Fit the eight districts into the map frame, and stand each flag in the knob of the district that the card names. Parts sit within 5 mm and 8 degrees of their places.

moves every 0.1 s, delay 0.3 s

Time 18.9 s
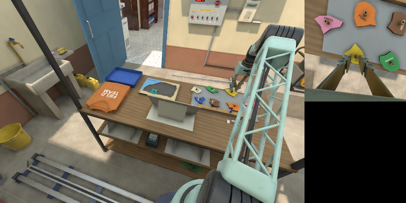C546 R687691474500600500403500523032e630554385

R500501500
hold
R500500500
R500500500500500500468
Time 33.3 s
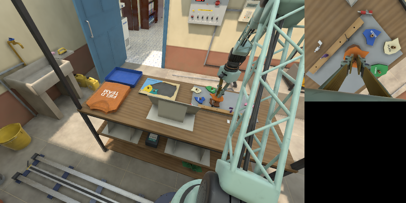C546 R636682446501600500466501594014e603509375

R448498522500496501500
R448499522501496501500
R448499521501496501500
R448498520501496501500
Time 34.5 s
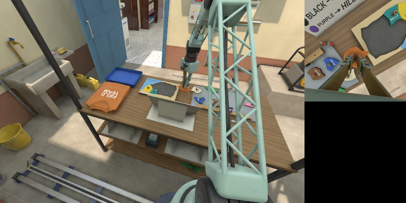C546 R571679474501600499451501587014e562512390

R448502521501496501500
R448504521501496501500
R448505522501496501500
R448506522501496501500
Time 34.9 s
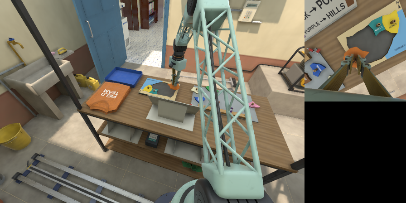C546 R549680483501600499447501585014e549518394

R449507521501496501500
R454509519
R460510516502498502500
R472510511
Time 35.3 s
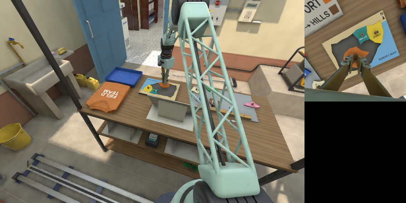C546 R528682492501600498442502581014e535526398

R484509507
R494505503
R499502501
hold
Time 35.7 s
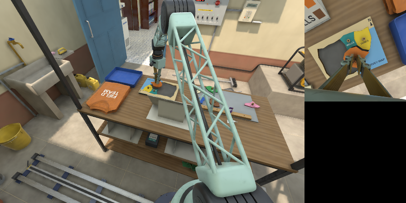C546 R514686498501600499440502580014e526535402

R501500500500500500500
hold
R500500500
hold
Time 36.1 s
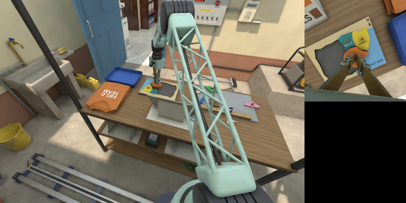C546 R512687499500600500440500580014e525536402

hold
R500506499
R500512499
R500514499
R500510500
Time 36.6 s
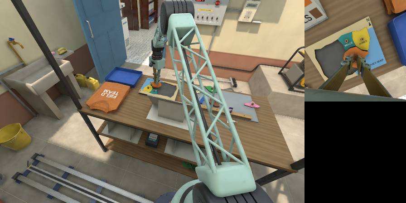C546 R512687499500600500440500580014e525536402

R500507500
R500508500
R500507500
R500504500
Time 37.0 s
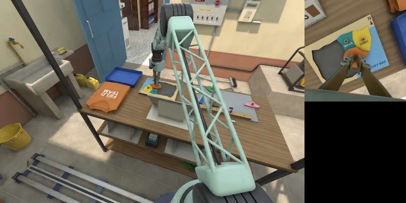C546 R512692498500600500440500580014e525539403

R500502500
hold
hold
R500501500500500500518
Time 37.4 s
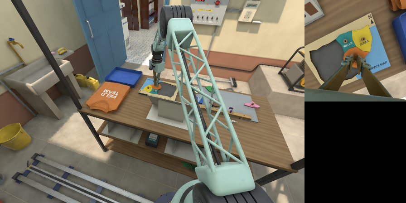C546 R512695498500600500440500580014e525541404

hold
hold
hold
hold
hold
